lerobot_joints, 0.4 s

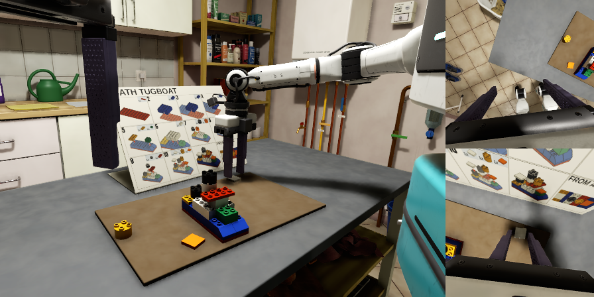R joints 75 74 -83 81 -93 82 -149, 448 -515 36, 0 1 -100, -41 -91 -1, 44. L joints 113 29 -95 100 -70 92 -110, 430 99 234, 0 0 -100, 0 -100 0, 128. Torso joints 342. Base. Camera 236 251 318, 30 -92 -26, -95 -32 3
{"right_j1.pos": 74.5, "right_j2.pos": 73.9, "right_j3.pos": -83.1, "right_j4.pos": 81.0, "right_j5.pos": -92.5, "right_j6.pos": 81.5, "right_j7.pos": -148.5, "right_grip.pos": 34, "left_j1.pos": 112.7, "left_j2.pos": 29.0, "left_j3.pos": -95.3, "left_j4.pos": 99.6, "left_j5.pos": -69.6, "left_j6.pos": 92.4, "left_j7.pos": -109.8, "left_grip.pos": 100, "t1.pos": 342.3, "forward.pos": 0.0, "left.pos": 0.0, "turn_left.pos": 0.0}

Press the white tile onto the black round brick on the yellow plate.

{"right_j1.pos": 76.7, "right_j2.pos": 73.9, "right_j3.pos": -86.5, "right_j4.pos": 80.8, "right_j5.pos": -92.0, "right_j6.pos": 80.1, "right_j7.pos": -148.6, "right_grip.pos": 34, "left_j1.pos": 112.6, "left_j2.pos": 29.0, "left_j3.pos": -95.4, "left_j4.pos": 99.6, "left_j5.pos": -69.6, "left_j6.pos": 92.4, "left_j7.pos": -109.8, "left_grip.pos": 100, "t1.pos": 342.6, "forward.pos": -0.1, "left.pos": -0.1, "turn_left.pos": 0.0}
